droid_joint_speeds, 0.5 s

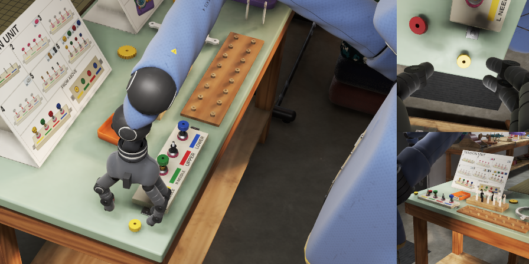R joints 117 -12 -98 100 -72 24 3, 507 342 930, 0 0 -100, -93 -37 0, 78, tips 0 -56 177, 15 44 178, -15 44 178. Torso joints 543. Base. Camera -86 1071 2071, 37 -62 -69, -82 -56 6

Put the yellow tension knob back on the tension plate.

[0.00, 0.00, 0.00, 0.00, 0.00, 0.00, 0.02, 0.71, 0.000, 0.035, 0.000, 0.000, -0.022, 0.000, 0.000, -0.020, 0.000, 0.000, 0.000, 0.000, 0.000]
